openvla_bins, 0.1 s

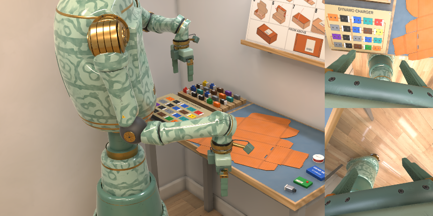R 195 239 1492, 7 90 43, -2 43 -90, 110. L 87 -143 1945, 7 90 43, 48 35 -81, 110. Base. Camera 927, -7 -90 -43

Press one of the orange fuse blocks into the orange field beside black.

128 128 128 128 128 128 255 131 128 131 128 128 128 243 128 128 128
